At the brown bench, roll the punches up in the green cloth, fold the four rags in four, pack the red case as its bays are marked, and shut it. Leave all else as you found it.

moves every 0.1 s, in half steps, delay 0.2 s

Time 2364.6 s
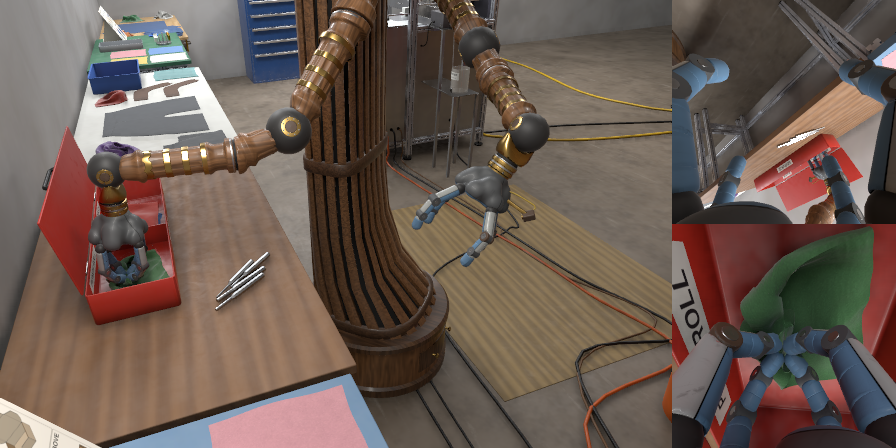C531 R364679500492600497591506458009t500485674i512499672m501514673r487499673e468600534 L558651490443581485529502404159t500589679i590500679m500410679r410500679e594571603

R499478504497500503500e506496489
R497472503496500505500t500513493e508500495
R497470503497500507500e510504497
R495470502497500507500i482501489r519501488
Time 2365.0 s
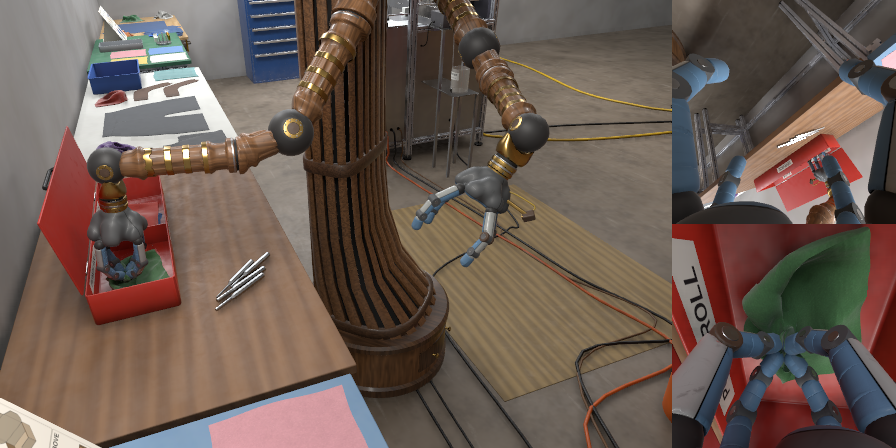C531 R363677500491600497591507458009t500485674i512499672m501513673r487499673e470601533 L558651490443581485529502404159t500589679i590500679m500410679r410500679e594571603

R496470500497500507500t500513492m499480488
R496470500496500509500
R496468500496500509500r520501487
R499462504497500507500t500514492i481501488
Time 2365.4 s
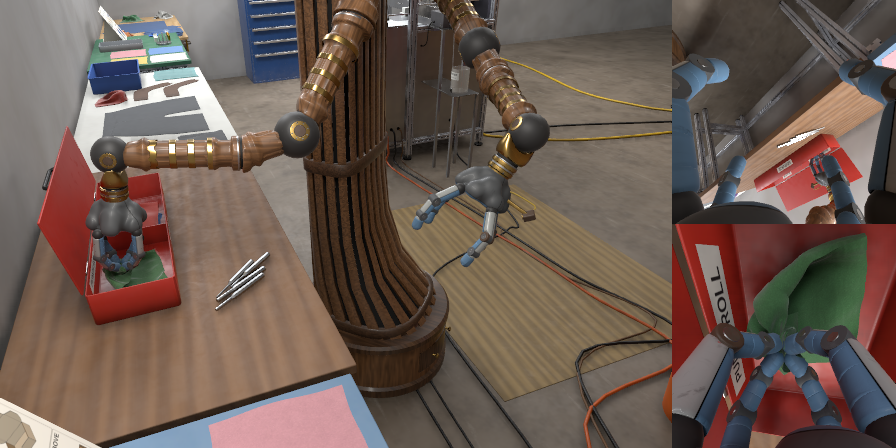C531 R362670500485599494590511458009t500485675i512499673m501514673r487499673e473603533 L558651490443581485529502404159t500589679i590500679m500410679r410500679e594571603

R502456505498500506500
R505454504498500506500m499480487
R503454503498500506500t500514491m499479487r521501487
R502454505499500504500
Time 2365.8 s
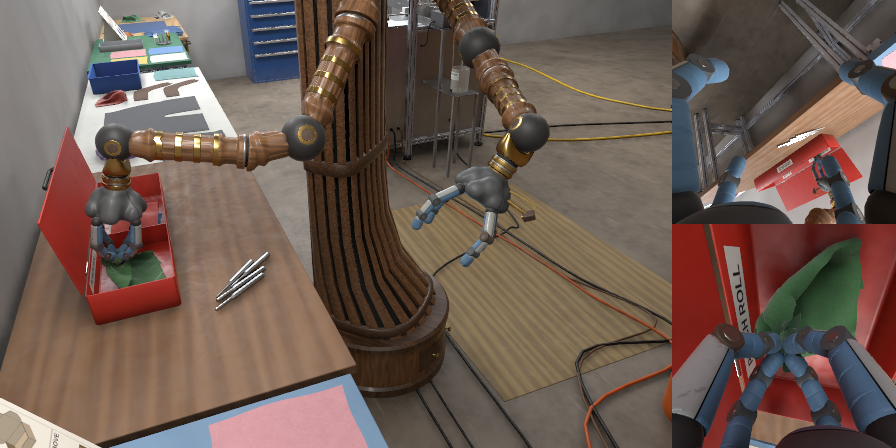C531 R362662500478597492589516458009t500485675i512499673m501513674r487499674e477605533 L558651490443581485529502404159t500589679i590500679m500410679r410500679e594571603

R502458505499500504500i480501487
R503474503t500515491m499479486r521501486
R501490503
hold
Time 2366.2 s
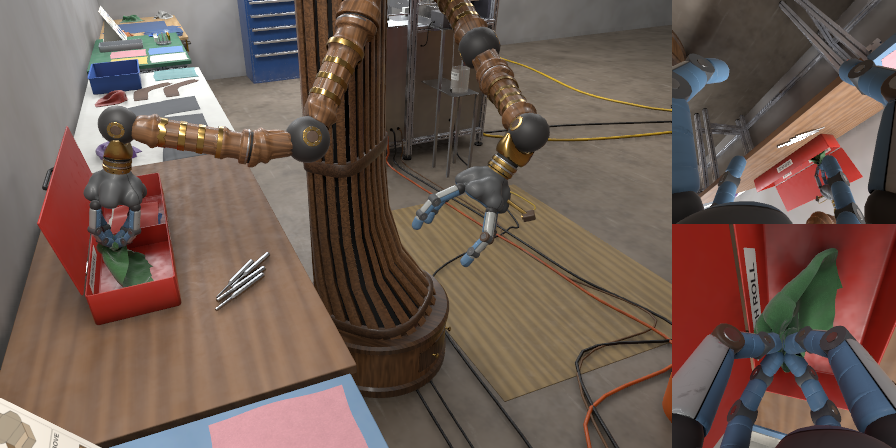C531 R363652500475596491588519457009t500485675i512499674m501513674r487499674e479605533 L558651490443581485529502404159t500589679i590500679m500410679r410500679e594571603

hold
hold
hold
R502478505499500504500e507498492
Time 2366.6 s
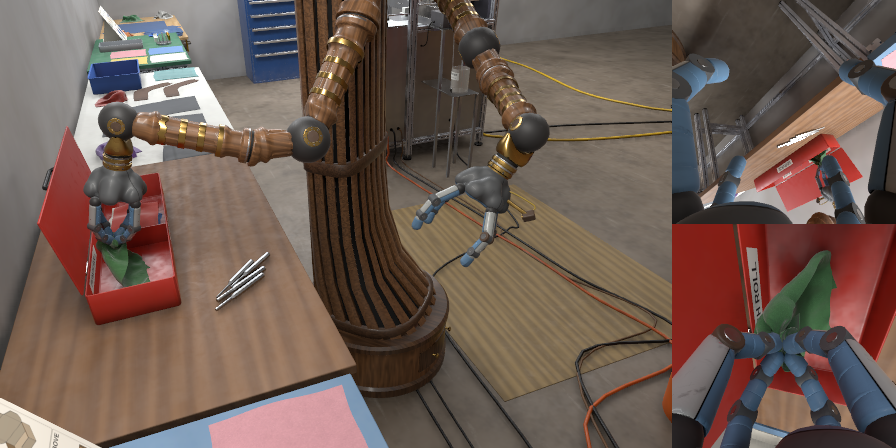C531 R363651500474596491588519457009t500485676i512499674m501513674r487499674e479605532 L558651490443581485529502404159t500589679i590500679m500410679r410500679e594571603

R504456506497500507500e514500490
R507446505496500509500
R507448505496500509500
R506450507497500507500
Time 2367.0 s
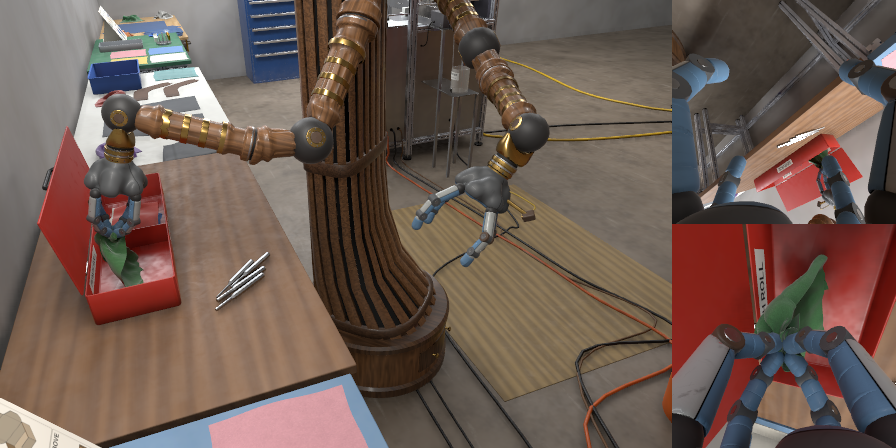C531 R364645500471595489588522457009t500485676i512499674m501513674r487499674e481606531 L558651490443581485529502404159t500589679i590500679m500410679r410500679e594571603

R504450506497500507500
R505448504495500507500
R506448507495502507500
R505448508495504509500m499478486
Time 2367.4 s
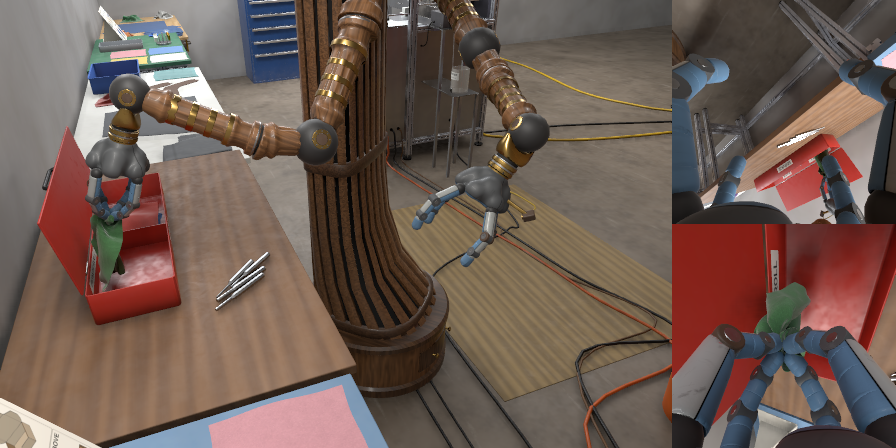C531 R365634501465593487586527457009t500485676i512499674m501513674r487499674e484607531 L558651490443581485529502404159t500589679i590500679m500410679r410500679e594571603

R505450510493508508500
R505450510492510505500e507492486
R503448510492510505500e506488483
R503448510493510506500
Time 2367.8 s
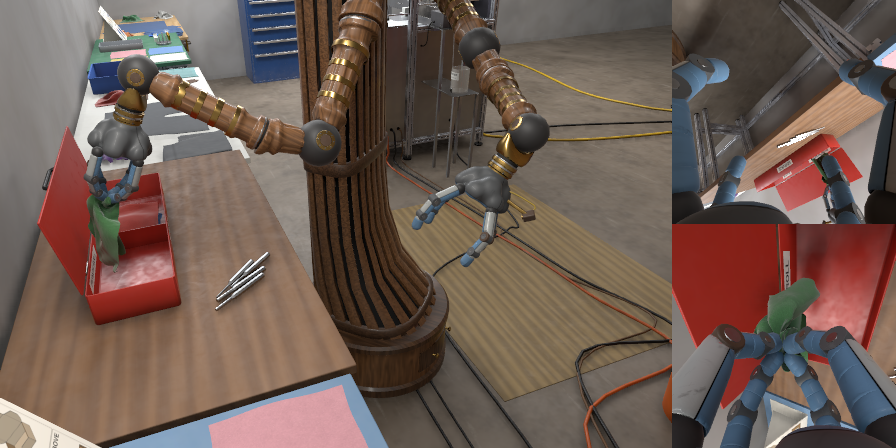C531 R366622502458590484582530451009t500485676i512499674m501513674r487499674e486607531 L558651490443581485529502404159t500589679i590500679m500410679r410500679e594571603

R503450510493510506500
R504450508491510507500
R505452510490512505500
R501466515489518502500
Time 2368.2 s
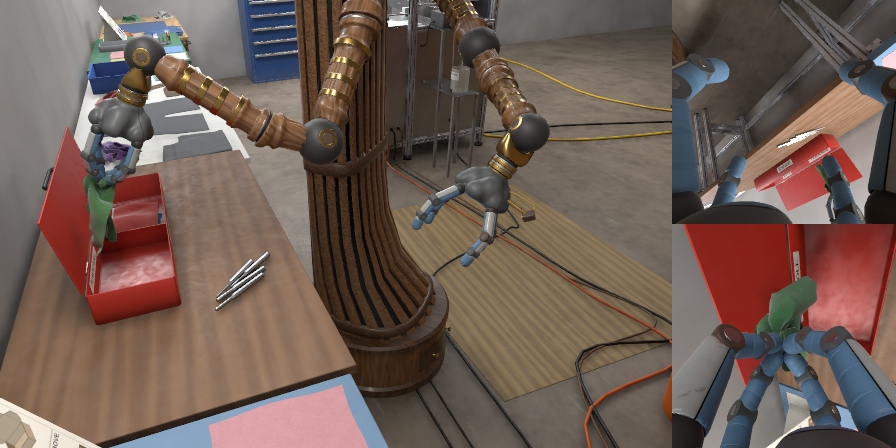C531 R367611503453586482577530444009t500485676i512499674m501513674r487499674e487605528 L558651490443581485529502404159t500589679i590500679m500410679r410500679e594571603

R495480519485522499500
R492488522484524496500
R493492523482526496500
R494492521484526496500
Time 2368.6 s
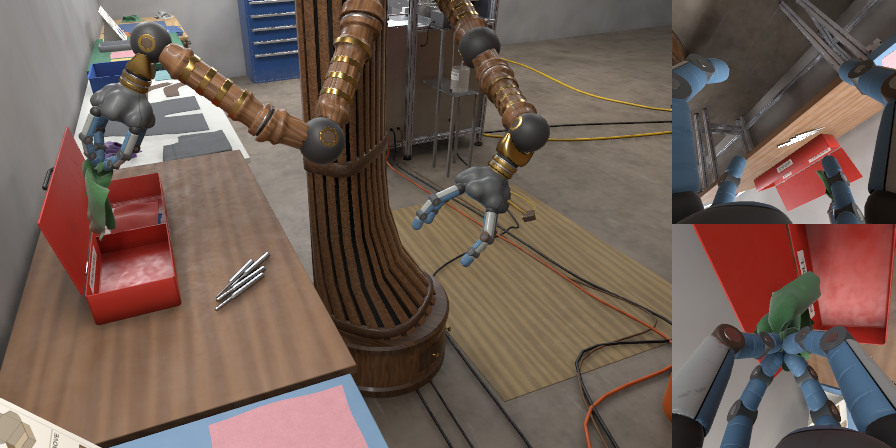C531 R367605506449584481568525431009t500485676i512499674m501513674r487499674e488604526 L558651490443581485529502404159t500589679i590500679m500410679r410500679e594571603

R494490521484526496500e503486480
R494488521484526496500
R494488521484526496500
R494490521484526496500
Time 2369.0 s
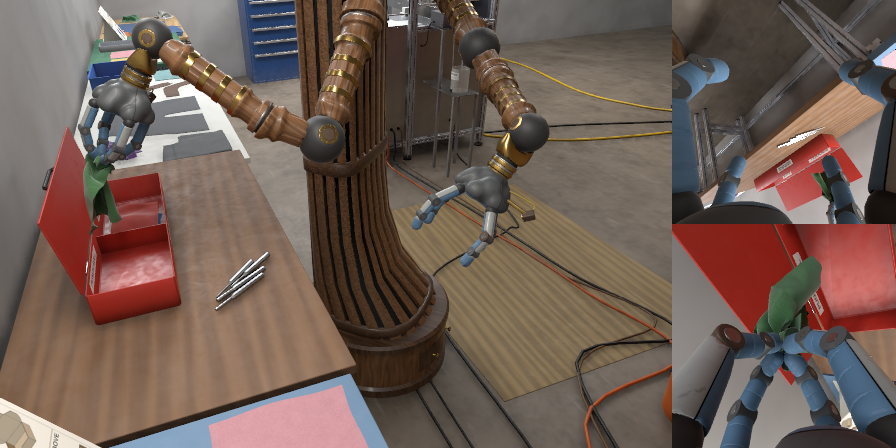C531 R365603510448583480553513416009t500485676i512499674m501513674r487499674e488602524 L558651490443581485529502404159t500589679i590500679m500410679r410500679e594571603

R494490521482524496500
R494490521482524496500
R493490523484526496500
R492492522485526494500
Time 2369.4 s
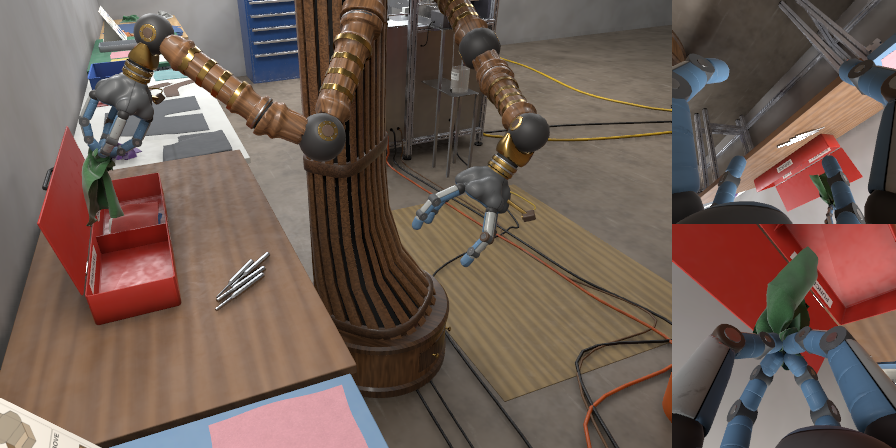C531 R364601514447582480537501407009t500485676i512499674m501513674r487499674e488600521 L558651490443581485529502404159t500589679i590500679m500410679r410500679e594571603

R492496522483524494500
R491500524483524494500
R491500524485526494500
R491498524484526496500e502482484
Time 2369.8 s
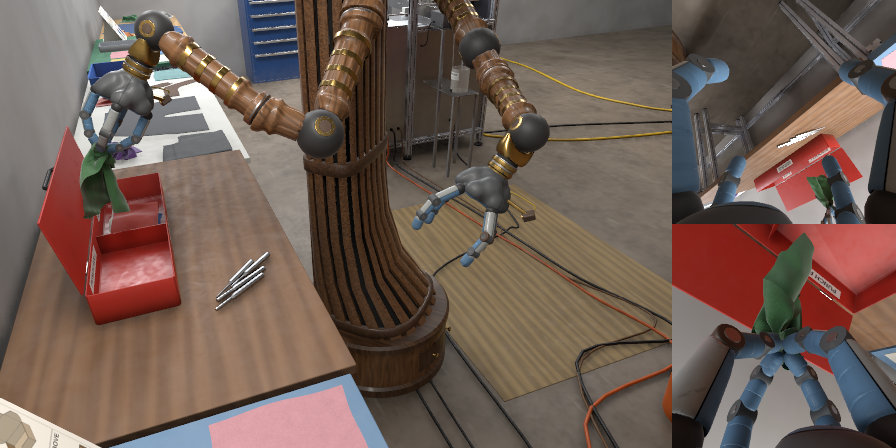C531 R363600518446582480518488402009t500485676i512499674m501513674r487499674e487597518 L558651490443581485529502404159t500589679i590500679m500410679r410500679e594571603

R493498525482524496500
R493498525483524494500
R490500526483526494500
R491500524483526494500
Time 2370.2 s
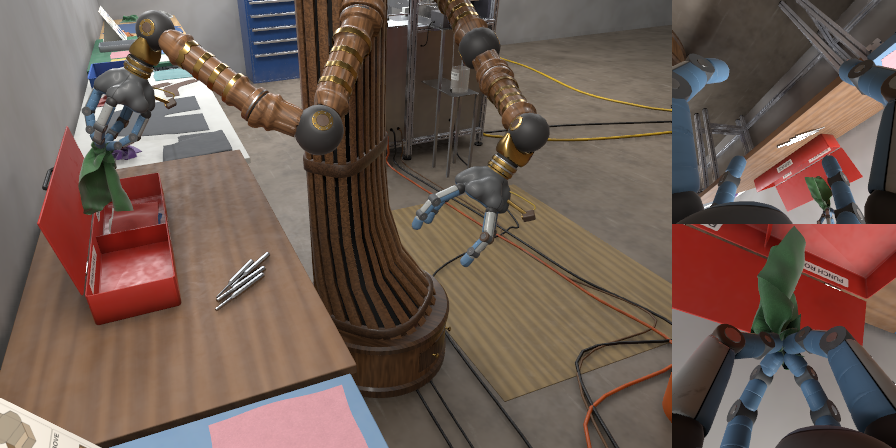C531 R361600523446581479499475403008t500485676i512499674m500513674r487499674e487593515 L558651490443581485529502404159t500589679i590500679m500410679r410500679e594571603

R491498524485524494500
R491498524485524494500
R492500522484524496500
R496498516490514498500
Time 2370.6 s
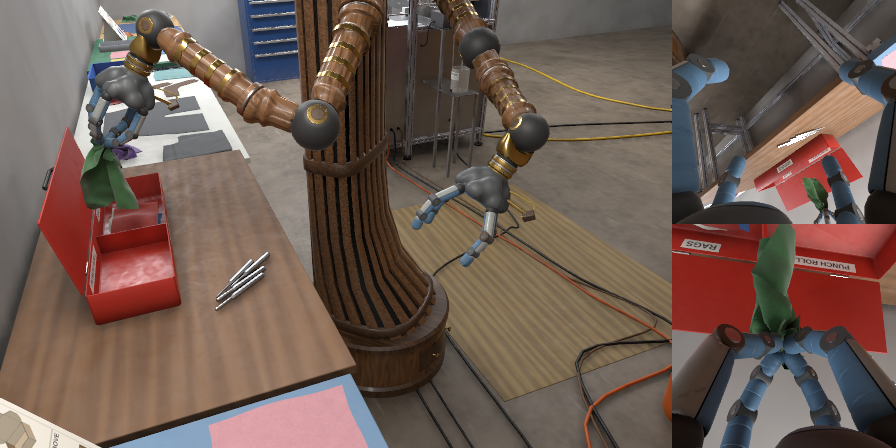C531 R359600528445581480479464409008t500485676i512499674m500513674r487499674e485590513 L558651490443581485529502404159t500589679i590500679m500410679r410500679e594571603

R499498508496504499500
hold
hold
R499500502
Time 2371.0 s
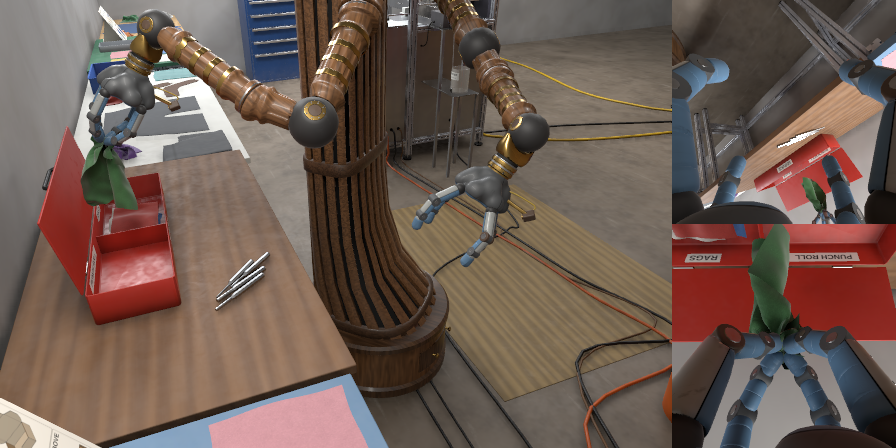C531 R359600530445581479471458414008t500485676i512499674m500513674r487499674e485588511 L558651490443581485529502404159t500589679i590500679m500410679r410500679e594571603

hold
hold
hold
hold
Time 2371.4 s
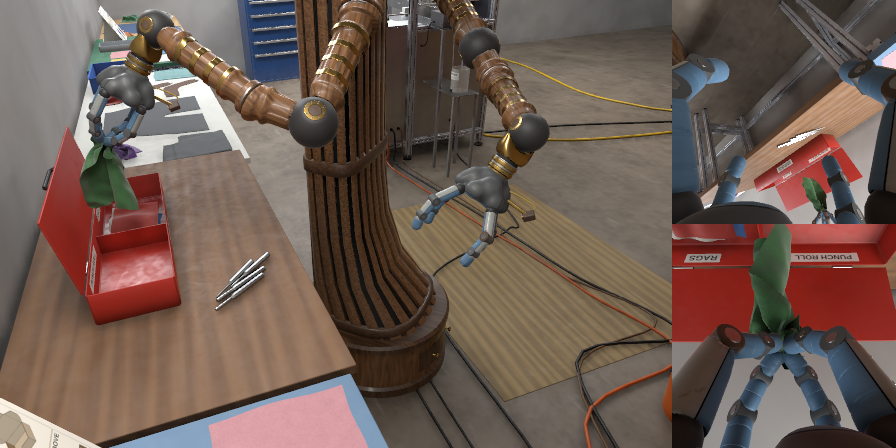C531 R359600530445581479471458414008t500485676i512499674m500513674r487499674e485588511 L558651490443581485529502404159t500589679i590500679m500410679r410500679e594571603

hold
hold
hold
hold
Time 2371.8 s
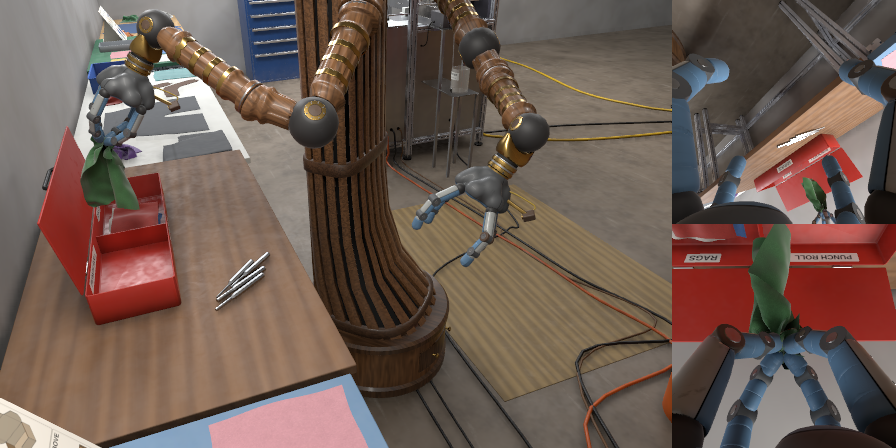C531 R359600530445581479471458414008t500485676i512499674m500513674r487499674e485588511 L558651490443581485529502404159t500589679i590500679m500410679r410500679e594571603

hold
hold
hold
hold
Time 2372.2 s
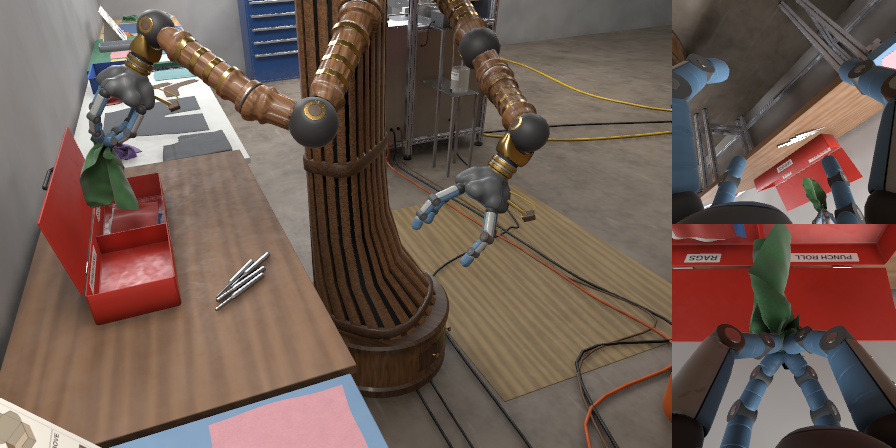C531 R359600530445581479471458414008t500485676i512499674m500513674r487499674e485588511 L558651490443581485529502404159t500589679i590500679m500410679r410500679e594571603

R497506518503500499500e498498499
R497516531505500498500
R497520535506500496500
R499518538506502496500
R499518538506502496500
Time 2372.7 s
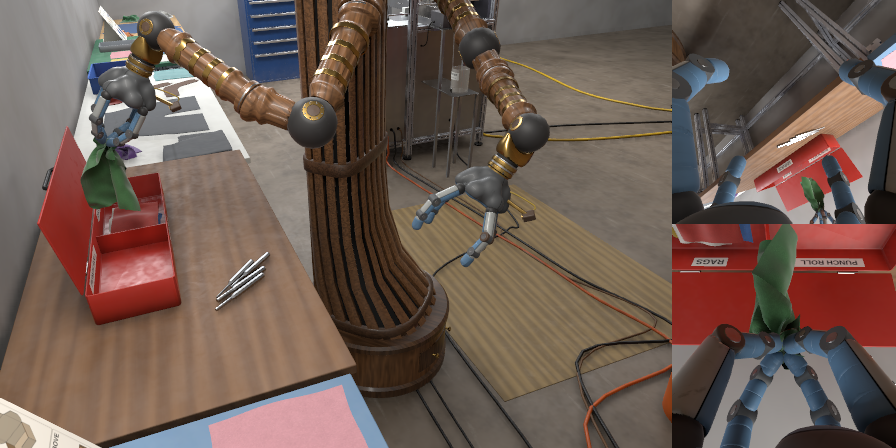C531 R358602533446582482471461413008t500485676i512499674m500513674r487499674e484588512 L558651490443581485529502404159t500589679i590500679m500410679r410500679e594571603

R499518536506500496500
R498518533506500496500
R498520533506500496500
R497526526505500493500
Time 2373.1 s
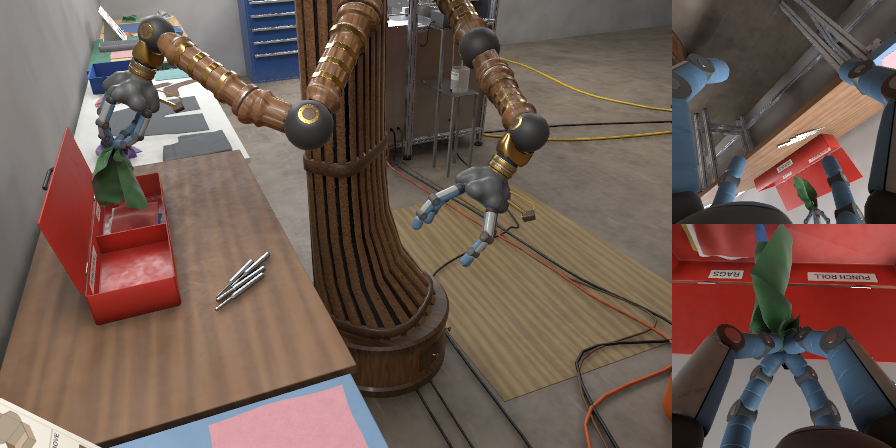C531 R359607541448584486469466411008t500485676i512499674m500513674r487499674e482590515 L558651490443581485529502404159t500589679i590500679m500410679r410500679e594571603

R493532519504502491500
R491534514504502491500
R491534512504500491500e490498505
R492534510504500491500e488496504
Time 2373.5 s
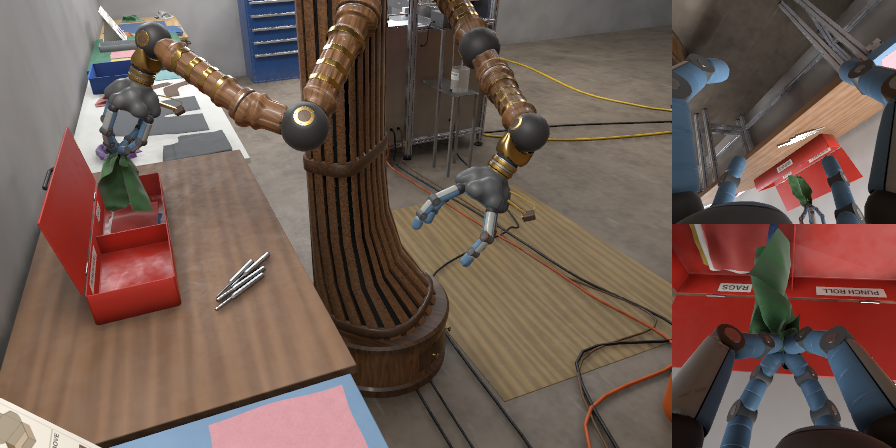C531 R358613546453588489467471410008t500485676i512499674m500513674r487499674e479592518 L558651490443581485529502404159t500589679i590500679m500410679r410500679e594571603

R493534512504502491500e489498507
R493536514504502491500e488502508
R494534511504500491500
R496530500504500491500
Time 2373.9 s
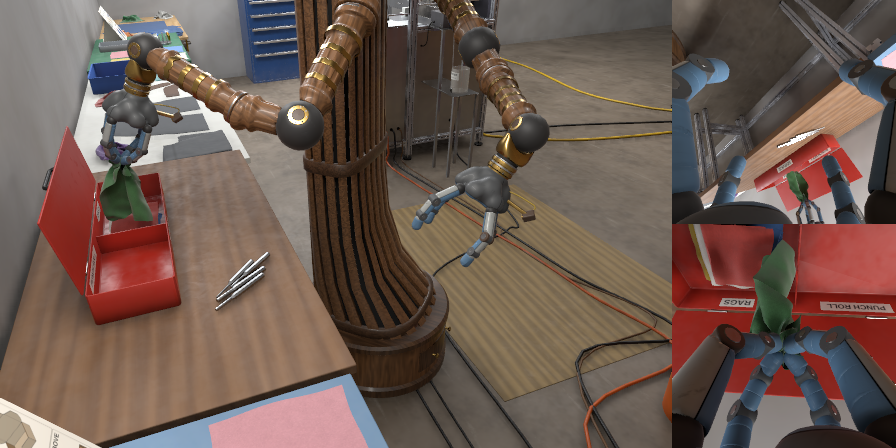C531 R356621548459591492464476410008t500485676i512499674m500513674r487499674e476592519 L558651490443581485529502404159t500589679i590500679m500410679r410500679e594571603

R500528489503500493500
R501528485505500493500
R501526485505500493500
R501526485503500493500
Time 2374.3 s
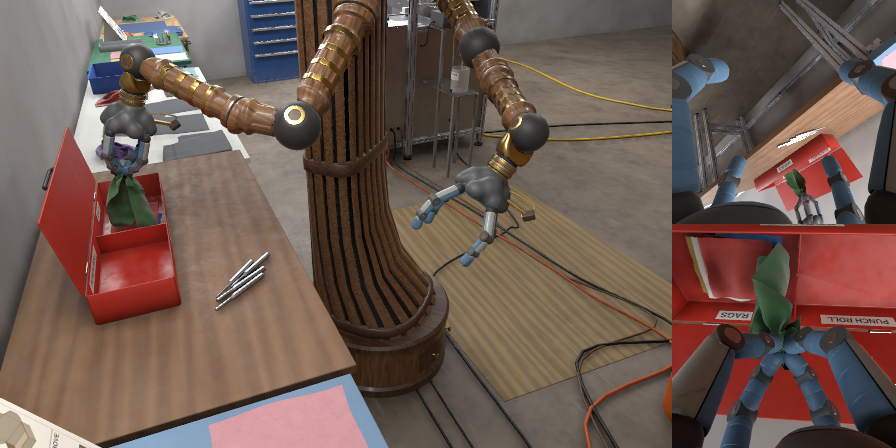C531 R356628547465594494463481409008t500485676i512499674m500513674r487499674e475592521 L558651490443581485529502404159t500589679i590500679m500410679r410500679e594571603

R503526486503502493500
R501526485503502493500
R502526484505500493500
R503528480505500493500e504496495
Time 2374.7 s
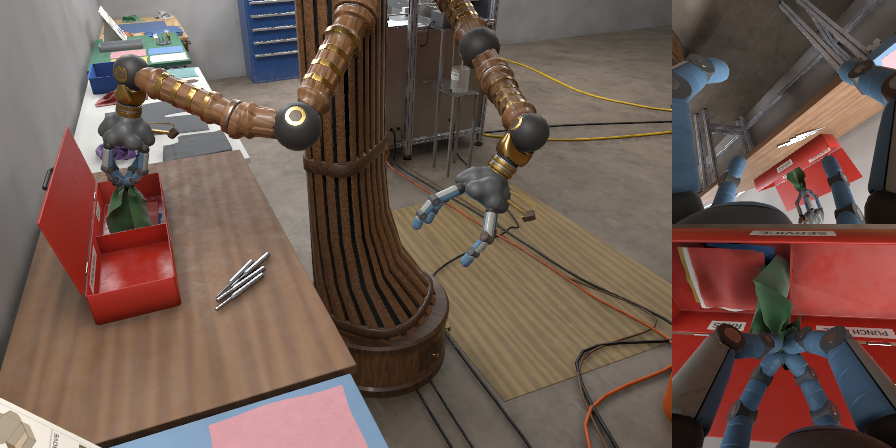C531 R357634543471596498461486409008t500485676i512499674m500513674r487499674e475593521 L558651490443581485529502404159t500589679i590500679m500410679r410500679e594571603

R506530472505500493500e505496491
R507530470505502493500e507498494
R507528470507502494500e505500498
R507528470507500494500e503498497
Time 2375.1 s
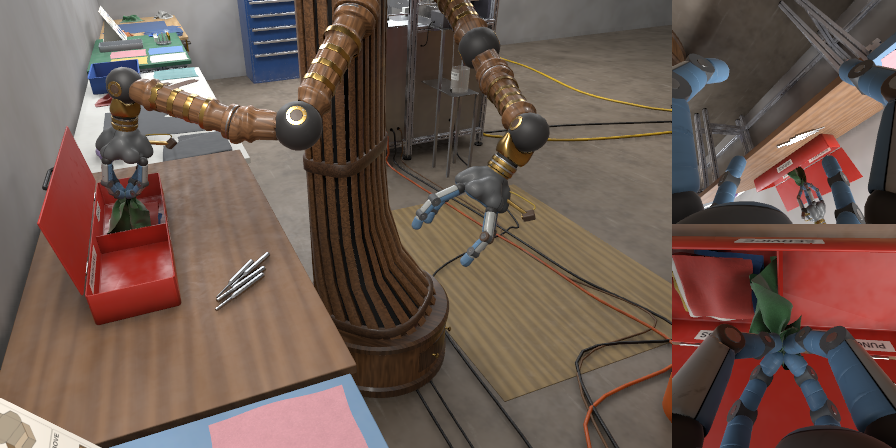C531 R358641537476597501460491409008t500485676i512499674m500513674r487499674e475592520 L558651490443581485529502404159t500589679i590500679m500410679r410500679e594571603

R507530470504500495500
R504530472504500495500
R504528472507500494500
R505528474507502494500
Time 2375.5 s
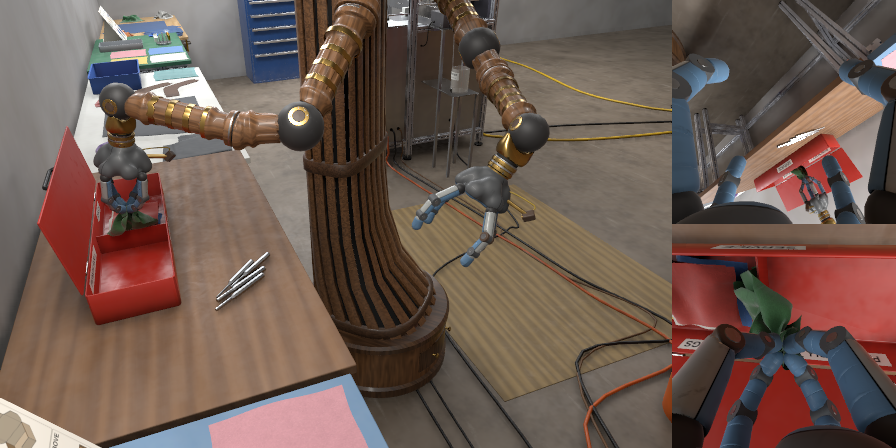C531 R360648531480598506459497409008t500485676i512499674m500513674r487499674e476592520 L558651490443581485529502404159t500589679i590500679m500410679r410500679e594571603

R507530477506502496500
R506530479505500498500
R506530479505500498500
R506528479504502495500
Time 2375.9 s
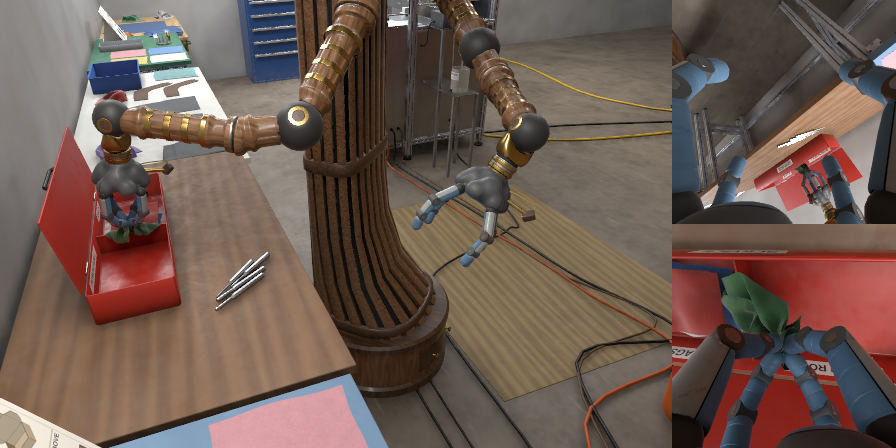C531 R361655525484598511459503409008t500485676i512499674m500513674r487499674e476592520 L558651490443581485529502404159t500589679i590500679m500410679r410500679e594571603

R504530478504502495500
R504530478506500496500
R505530481506500496500
R504528484505500498500
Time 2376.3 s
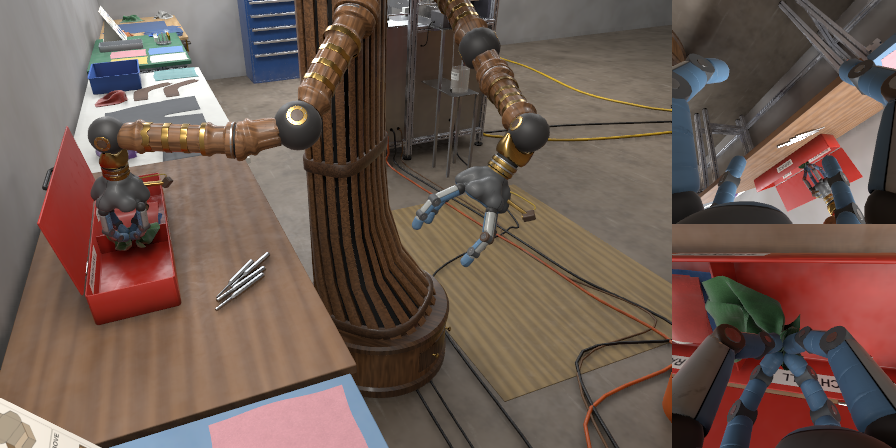C531 R362662519487598515458509410008t500485676i512499674m500513674r487499674e475592520 L558651490443581485529502404159t500589679i590500679m500410679r410500679e594571603

R504528489503500497500
R504528489503502497500
R504528491503502497500e485490501
R504528491503500497500e485490501
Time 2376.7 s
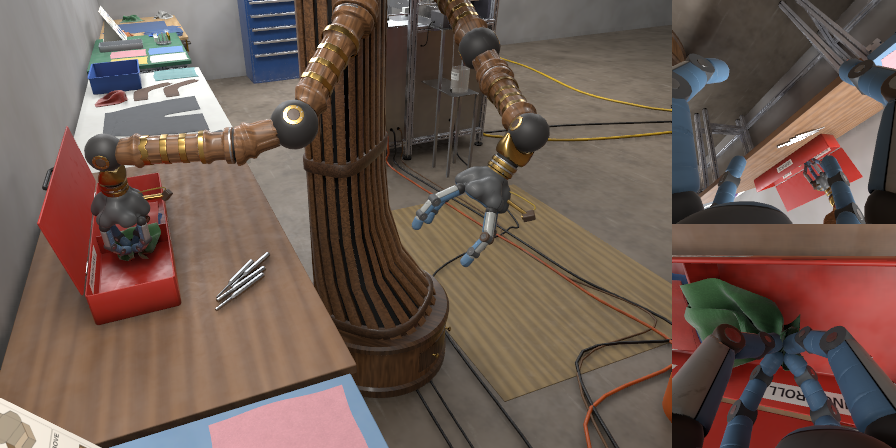C531 R363668516490598520458514410008t500485676i512499674m500513674r487499674e473592521 L558651490443581485529502404159t500589679i590500679m500410679r410500679e594571603

R504526491503500497500e483492504
R501516496
hold
hold
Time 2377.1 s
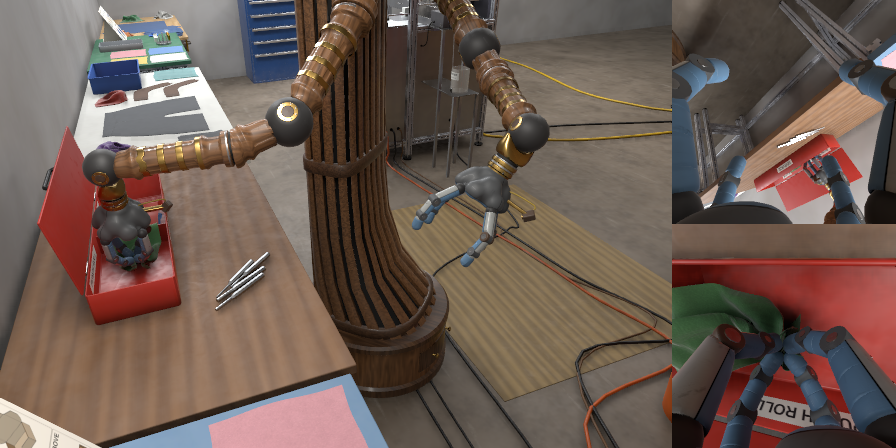C531 R364675513492597523458517411008t500485676i512499674m500513674r487499674e470590521 L558651490443581485529502404159t500589679i590500679m500410679r410500679e594571603

hold
hold
hold
hold
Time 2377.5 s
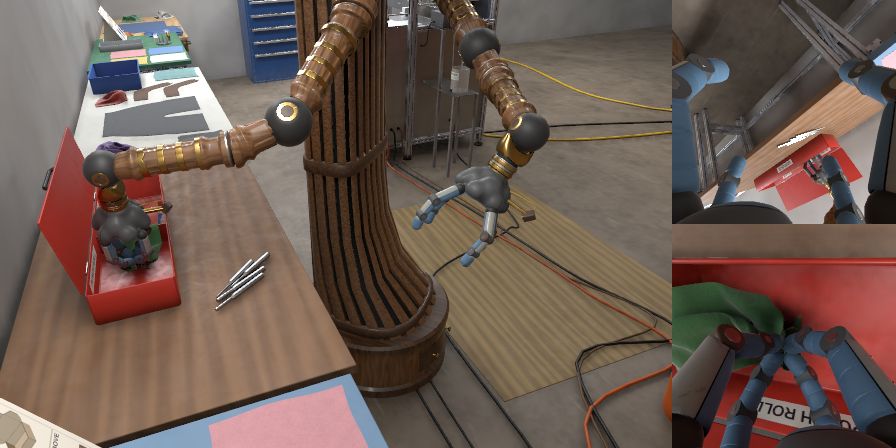C531 R364675513492597523458517411008t500485676i512499674m500513674r487499674e470590522 L558651490443581485529502404159t500589679i590500679m500410679r410500679e594571603

hold
hold
hold
hold
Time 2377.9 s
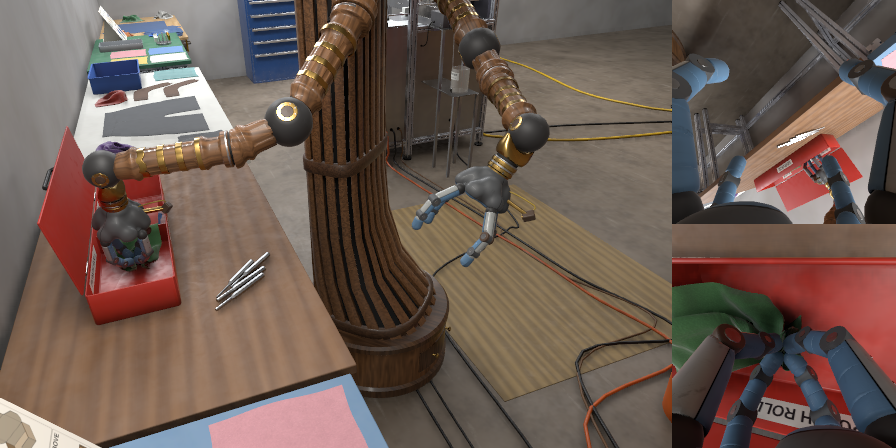C531 R364675513492597523458517411008t500485676i512499674m500513674r487499674e470590522 L558651490443581485529502404159t500589679i590500679m500410679r410500679e594571603

R501504503494500498500t500514491i481501488m500480487r520501487
R500508500489500496500t500512493i484501490m500483489r517501489
R500510500487500495500t500510494i486501492m500485491r515501491
R500510500487500495500t500509495i488501493m500487492r513501492
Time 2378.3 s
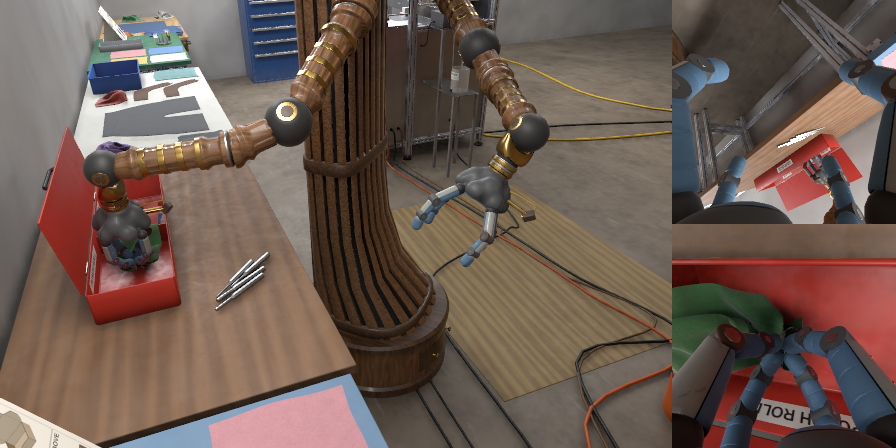C531 R364676513493598520458515411008t500485676i512499674m500513674r487499674e470590522 L558651490443581485529502404159t500589679i590500679m500410679r410500679e594571603

R499510502487500495500i489501494m500488493r512501493
R500508500487500495500t500508495i490501494
R500506500491500496500t500508496m500489494r511501494
R499502502494500498500i490501495
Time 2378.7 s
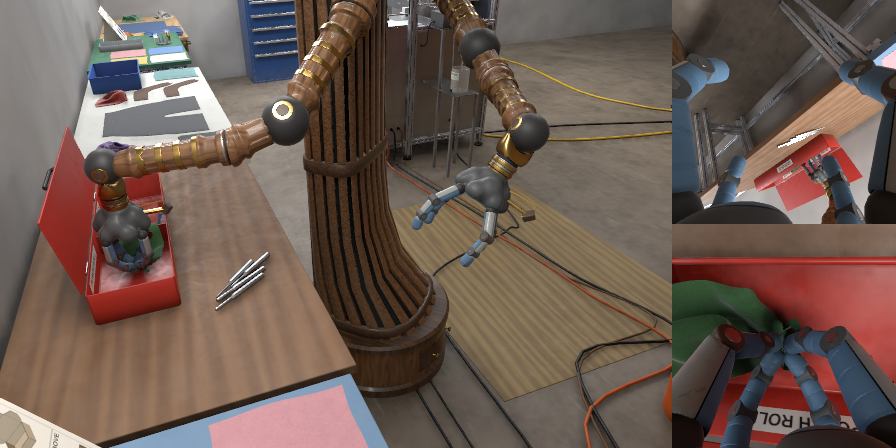C531 R364678512496599511458508410009t500485676i513499674m500513675r487499675e468590523 L558651490443581485529502404159t500589679i590500679m500410679r410500679e594571603

R499500502496500499500t500507496i491501495
R499500502496500499500
R501500503496500499500
R501500503496500499500t500506497i492501496m500491495r509501496
